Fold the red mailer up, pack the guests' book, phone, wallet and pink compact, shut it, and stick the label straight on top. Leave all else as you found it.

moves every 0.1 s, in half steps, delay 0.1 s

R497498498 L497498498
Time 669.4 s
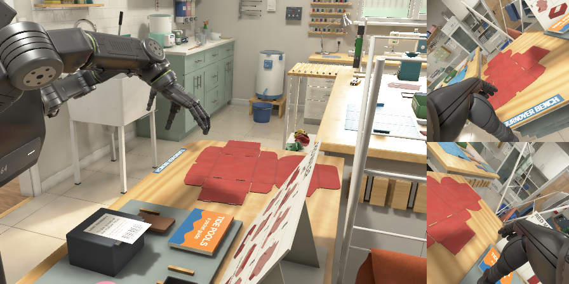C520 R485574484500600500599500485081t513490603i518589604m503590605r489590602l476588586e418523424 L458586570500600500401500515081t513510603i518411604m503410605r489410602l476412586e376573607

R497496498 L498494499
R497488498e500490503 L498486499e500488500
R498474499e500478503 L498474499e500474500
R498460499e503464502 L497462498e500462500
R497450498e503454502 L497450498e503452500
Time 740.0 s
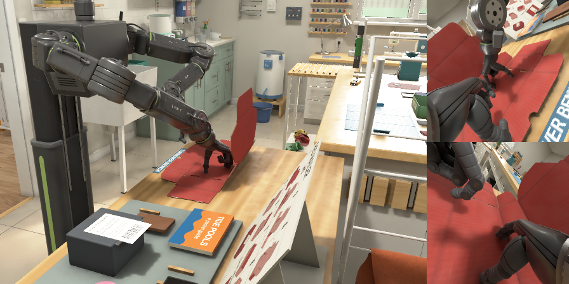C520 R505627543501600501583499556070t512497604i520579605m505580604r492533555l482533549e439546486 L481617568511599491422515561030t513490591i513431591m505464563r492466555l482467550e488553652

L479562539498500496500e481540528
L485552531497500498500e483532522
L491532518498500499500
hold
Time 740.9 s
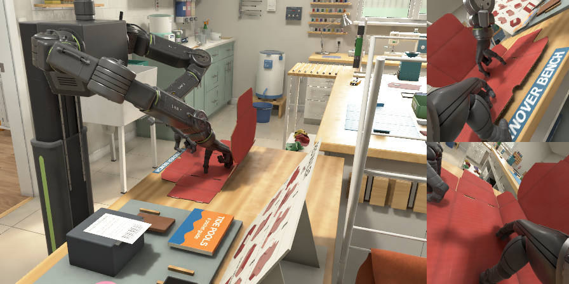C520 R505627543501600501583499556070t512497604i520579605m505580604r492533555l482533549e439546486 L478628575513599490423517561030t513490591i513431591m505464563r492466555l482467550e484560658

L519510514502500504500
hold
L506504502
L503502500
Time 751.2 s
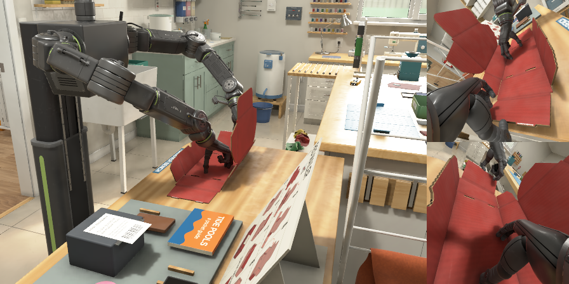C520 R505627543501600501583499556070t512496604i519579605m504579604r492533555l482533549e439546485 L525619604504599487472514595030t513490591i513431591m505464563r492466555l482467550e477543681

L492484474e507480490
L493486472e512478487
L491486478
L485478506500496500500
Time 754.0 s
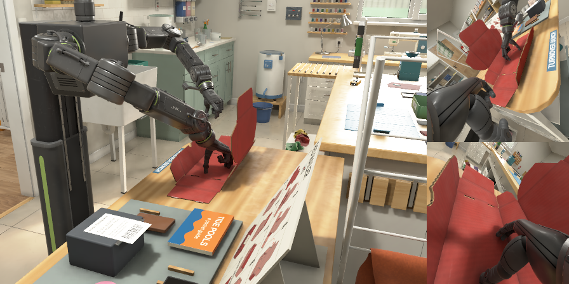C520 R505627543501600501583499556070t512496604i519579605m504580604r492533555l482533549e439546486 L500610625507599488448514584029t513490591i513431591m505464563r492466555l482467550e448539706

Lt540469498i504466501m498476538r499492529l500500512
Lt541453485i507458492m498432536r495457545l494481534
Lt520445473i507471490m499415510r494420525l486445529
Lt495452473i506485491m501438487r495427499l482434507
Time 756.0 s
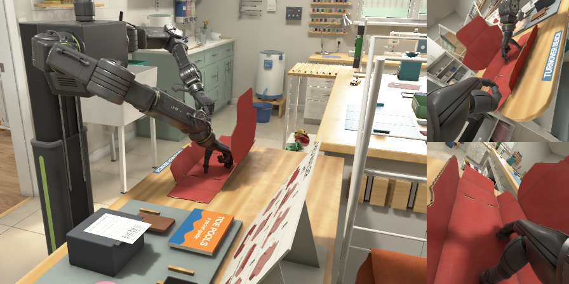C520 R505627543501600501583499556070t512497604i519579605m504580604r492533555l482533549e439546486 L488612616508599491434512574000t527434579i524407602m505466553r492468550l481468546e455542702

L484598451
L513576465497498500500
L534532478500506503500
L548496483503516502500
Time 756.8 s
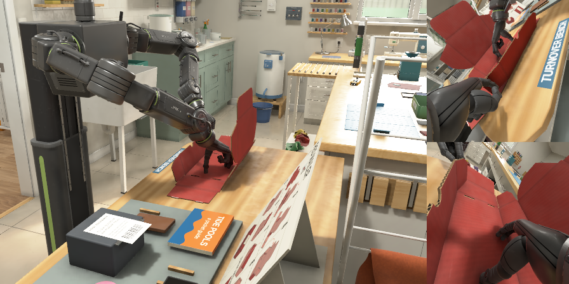C520 R505627543501600501583499556070t512496604i519579605m504580604r492533555l482533549e439546486 L495624605505600493440509579000t527434579i524409602m505466553r492468550l481468546e470543690

L548486466506544505500e551448445
Re501520506 L539486457506546505500i501498499e557436427
L531488451508546503500e563416402
L520490453507542500500e556412392
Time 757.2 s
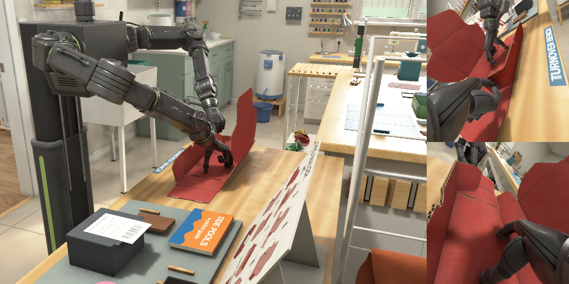C520 R505627543501600501583499556070t512496604i519579605m504580604r492533555l482533549e439547486 L501622600501600495460505592000t527434579i524410603m505466553r492468550l481468546e477536682

L515492456507536500500i500496499
L505496459506532499500i500496499
L487500458503530502500i500497499
L473504460502528501500i501497499e505546496
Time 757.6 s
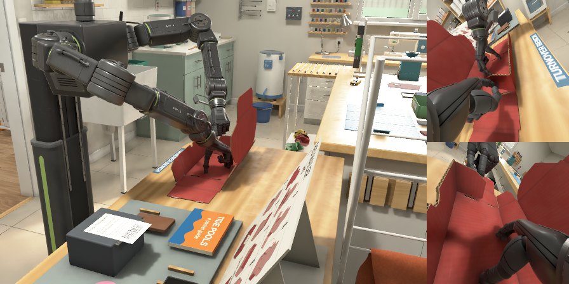C520 R505627543501600501583499556070t512496604i520579605m505580604r492533555l482533549e439547486 L504620592500600500484500599000t527434579i524408602m505466553r492468550l481468546e485527667

L467508468500518500500e503534500
L467508478500510500500i501497499e502522497
L477506488i501500499e501508498
L494502498499498502500e498506506
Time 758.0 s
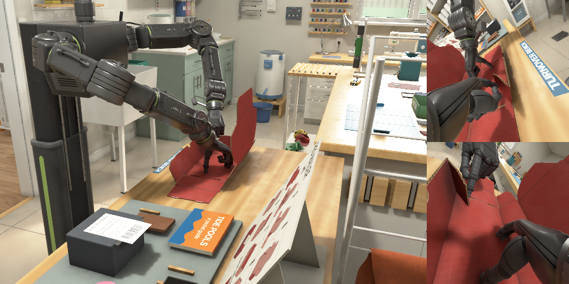C520 R505627543501600501583499556070t512496604i520579605m505579604r492533555l482533549e439547485 L498621586500600500497500600000t527434579i524405601m505466553r492468550l481468546e486533666

L524492518499492502500e487516530
L546486542499482502500e475524556
Re499520504 L544484565496472499500e456530582
L531484583490466497500i500501501e440528597
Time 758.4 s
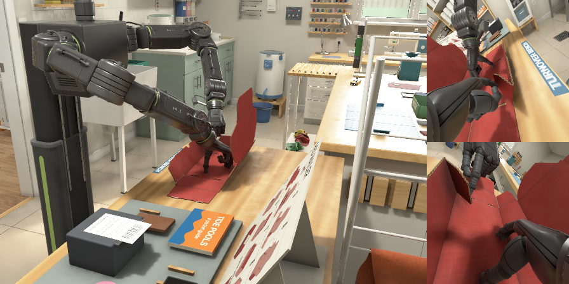C520 R505627543501600501583499556070t512496604i520579605m505580604r492533555l482533549e439547485 L501620589499600500492500600000t527434579i525406601m505466553r492468550l481468546e483535671

L526488589484462495500i499502501
L533492587479462494500
L552494571476462492500
L571498553477464490500
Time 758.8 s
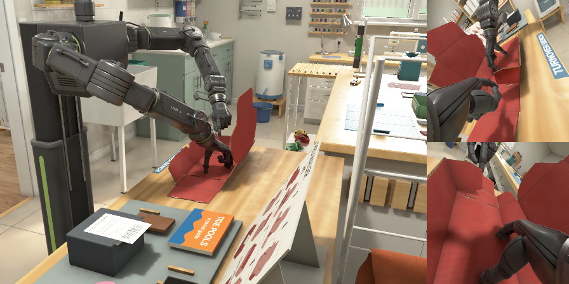C520 R505627543501600501583499556070t512496604i519579605m504580604r492533555l482533549e439547485 L508617606504599489467511594000t527434579i524408602m505466553r492468550l481468546e470540690

L583512522478468489500
Re500518507 L588528499480472487500e516534479
Re504510508 L592536481480476487500e522550464
L589542474481478488500e520566460
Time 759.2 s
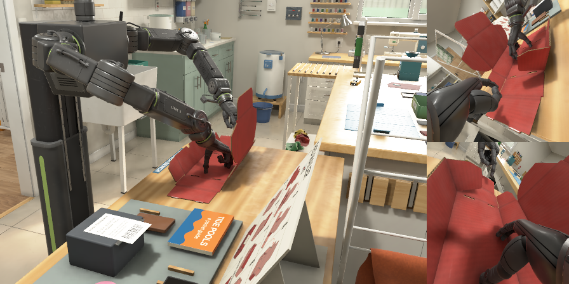C520 R505627543501600501583499556070t512496604i519579605m504580604r492533555l482533549e439547485 L521619610512597478452525584000t527434579i524408602m505466553r492468550l481468546e470543690

L581546465486482489500e525574454
L565546453489488492500e522574447
L536534442e500588460
L509520437e480598473
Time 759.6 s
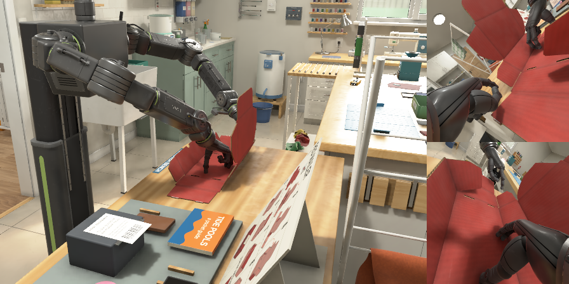C520 R505627543501600501583499556070t512496604i519579605m505580604r492533555l482533549e439546486 L535626604520593471445536576000t527434579i524408602m505466553r492468550l481468546e474554682

L489506452501498498500
L471492476506502502500
L459480492509506504500
L451474499514512508500i502499500
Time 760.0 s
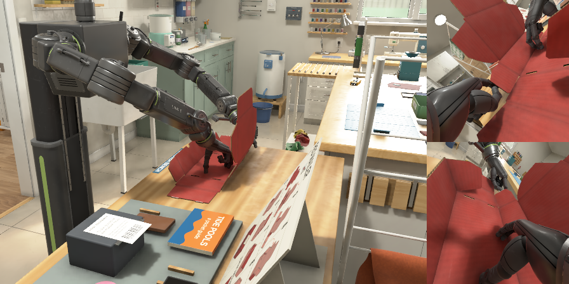C520 R505627543501600501583499556070t512496604i519579605m505579604r492533555l482533549e439546486 L534628596521593471445536575000t527434579i522409602m505466553r492468550l481468546e470568680

L449474495514514511500
L448478489516514512500i502499500
L451484479516514512500
L455488467519512512500
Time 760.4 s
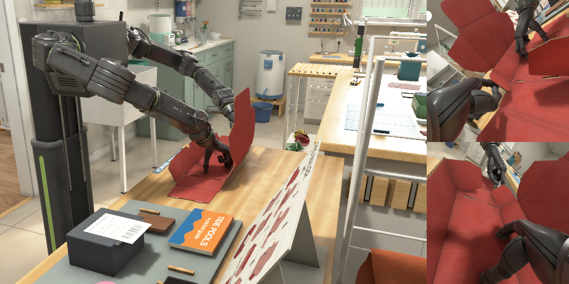C520 R505627543501600501583499556070t512496604i519579605m505580604r492533555l482533549e439546486 L525623596514596478448526582000t527434579i524407602m505466553r492468550l481468546e469564683

L465490454519512512500i501500500
L476492445517512510500
L487496440516510509500
L498498439514506508500
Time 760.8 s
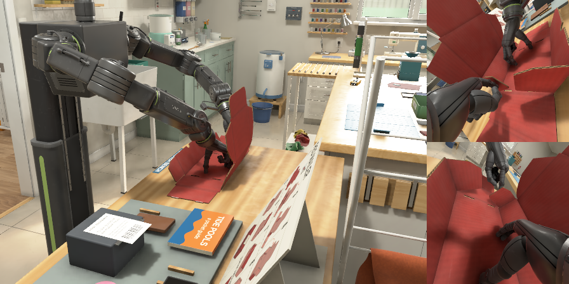C520 R505627543501600501583499556070t512496604i519579605m505580604r492533555l482533549e439546486 L518621588505599489454512588000t527434579i524408602m505466553r492468550l481468546e474564677

L506502442514502505500i501499499
L515502446515500506500i501498499
L515502459512500507500i501498499
L511500476
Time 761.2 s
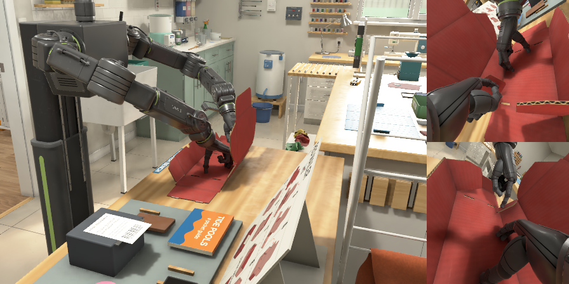C520 R505627543501600501583499556070t512496604i519579605m505580604r492533555l482533549e439546486 L518621579501600497455504589000t527434579i525408602m505466553r492468550l481468546e478565668

L501498506500500500500
L487494545494500495500i500499499
L485488576488500493500i499499499
L499486592488500493500
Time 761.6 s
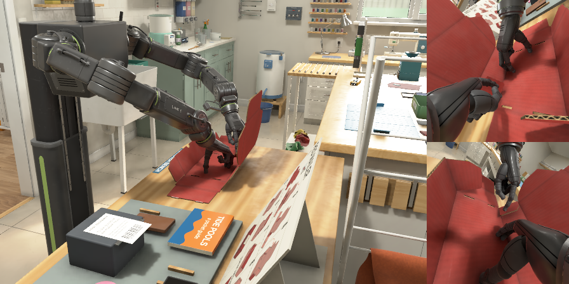C520 R505627543501600501583499556070t512496604i520579605m505580604r492533555l482533549e439546486 L519621579501600498455502589000t527434579i526407602m505466553r492468550l481468546e479564668

L513486580489500494500i499500500
L514494548i499501501
hold
hold
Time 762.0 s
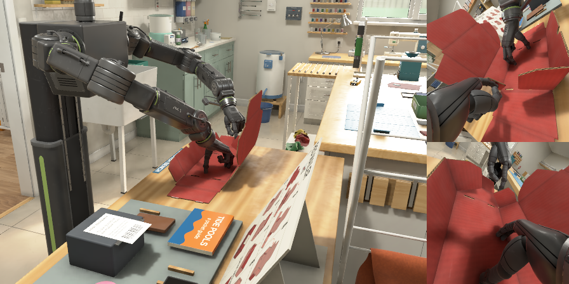C520 R505627543501600501583499556070t512496604i519579605m505580604r492533555l482533549e439546486 L519618593505600491455510589000t527434579i524407601m505466553r492468550l481468546e473561681

hold
L513498532494502498500
L524496565488504496500
L528494593485506494500
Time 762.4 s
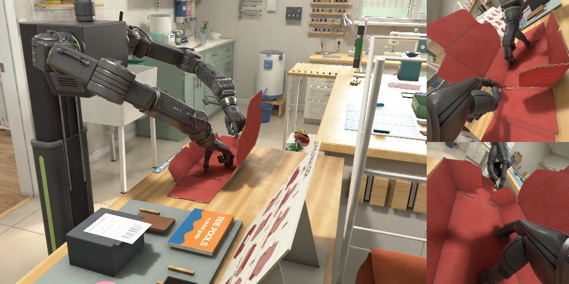C520 R505627543501600501583499556070t512496604i520579605m505580604r492533555l482533549e439546486 L521618597505599489456512589000t527434579i524408602m505466553r492468550l481468546e470560684

L522494601485508494500
L518496603485510494500
L514498595486510495500
L512498564491508496500
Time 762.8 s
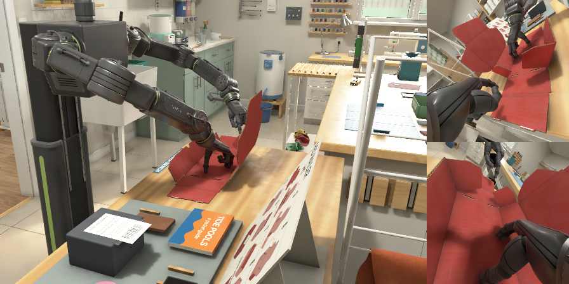C520 R505627543501600501583499556070t512496604i519579605m505580604r492533555l482533549e439546486 L524617615508597479461522590000t527434579i524408602m505466553r492468550l481468546e462557694

hold
hold
L501500498500500500500
hold
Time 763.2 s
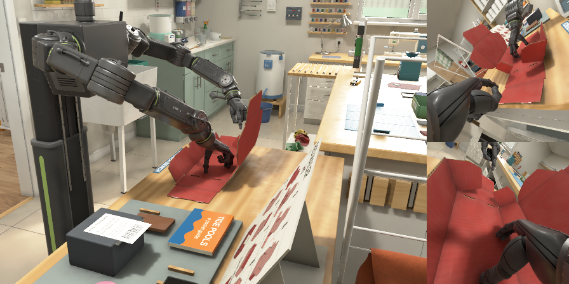C520 R505627543501600501583499556070t512496604i519579605m505580604r492533555l482533549e439546486 L525616620509597476464526590000t527434579i524408602m505466553r492468550l481468546e460557695

hold
L499518534496508499500
L497534568490516497500
L499556572486516495500e482524504
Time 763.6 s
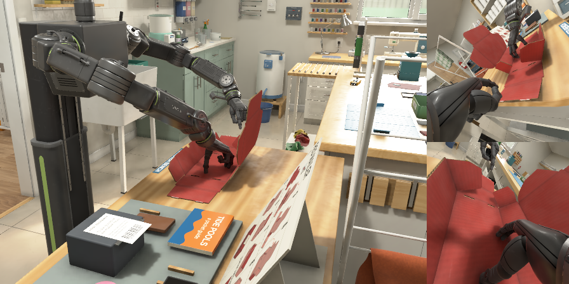C520 R505627543501600501583499556070t512496604i519579605m505580604r492533555l482533549e439546486 L525618624509596474467527590000t527434579i524408602m505466553r492468550l481468546e460557696

L504568548488510496500e493536490
L504568518492504497500
L499558494
L491536468
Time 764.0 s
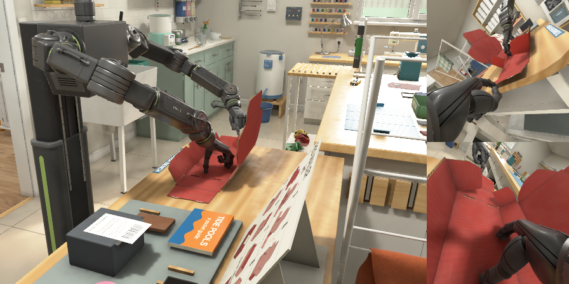C520 R505627543501600501583499556070t512496604i519579605m505580604r492533555l482533549e439546486 L525629632509594467473535590000t527434579i524408602m505466553r492468550l481468546e457563695

L485516446
L479498434
L479488432
L479480432
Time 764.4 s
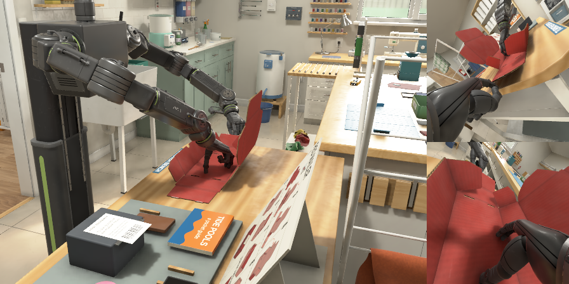C520 R505627543501600501583499556070t512496604i519579605m505580604r492533555l482533549e439546486 L522632623509594467473534590000t527434579i523409602m505466553r492468550l481468546e458566693

L480474433i501499499
L481472436502500501500e518478496
L481470436504500501500
L481468436508500503500i501499500
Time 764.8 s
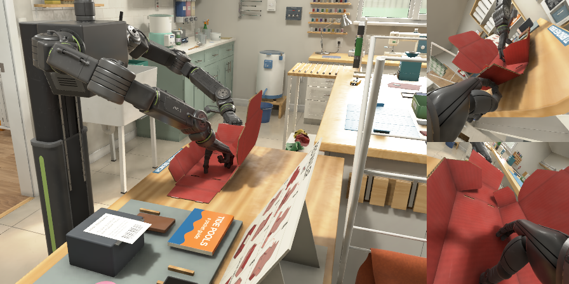C520 R505627543501600501583499556070t512496604i519579605m505580604r492533555l482533549e439546486 L519627612509594468473534590000t527434579i524409602m505466553r492468550l481468546e460565692

L479466434510500503500i502497500
L480464433514500505500
L481466436518502506500i502498499
L483470442518500506500i501500499
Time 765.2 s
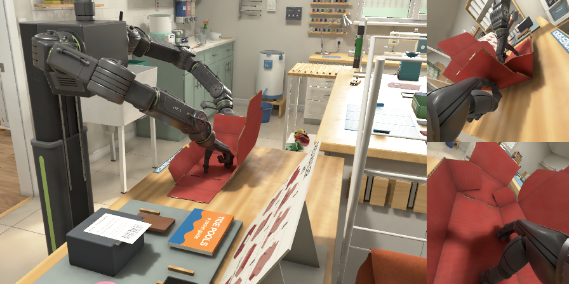C520 R505627543501600501583499556070t512496604i519579605m505580604r492533555l482533549e439546486 L514620599507597476472525593000t527434579i524409603m505466553r492468550l481468546e468557688

L486478452516500505500i501499499
L493486470510500503500i501496498
L498494483506500502500
hold
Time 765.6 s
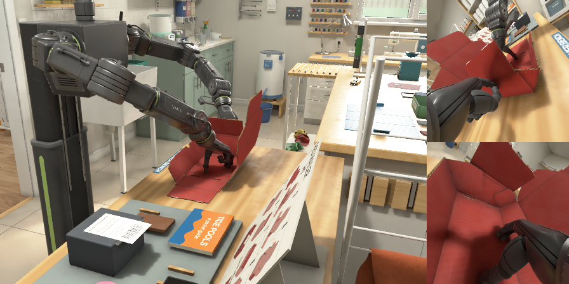C520 R505627543501600501583499556070t512496604i519579605m505580604r492533555l482533549e439546486 L512617593505598483471517594000t527434579i524410603m505466553r492468550l481468546e472555684

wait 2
Li501495498
hold
L502502504i501494498
L514512535494500498500
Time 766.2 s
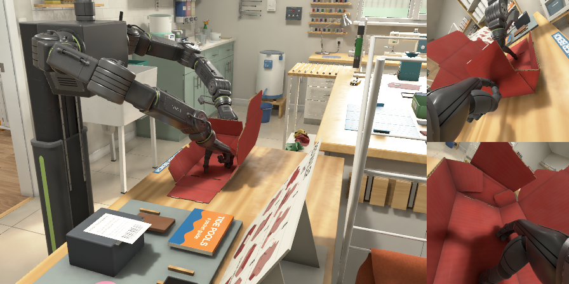C520 R505627543501600501583499556070t512496604i519579605m505580604r492533555l482533549e439546486 L512617593505599484471517594000t527434579i524410602m505466553r492468550l481468546e472555684

L525522571490500497500i501494498
L534526598490500497500
L536522606492500497500
L530508607498498499500i500502501
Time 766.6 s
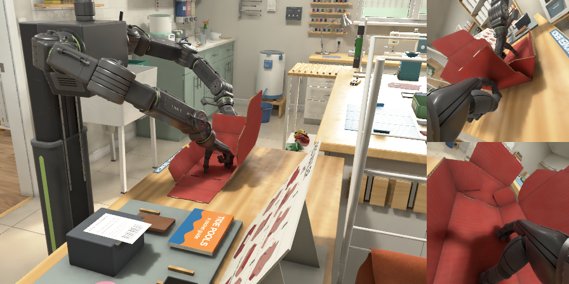C520 R505627543501600501583499556070t512496604i520579605m505580604r492533555l482533549e439546486 L516620603506598479472522593000t527434579i525404600m505466553r492468550l481468546e467556689

L518494606503494500500i499504502
L502474601508488503500
L486462592512484504500
L486468559509488504500
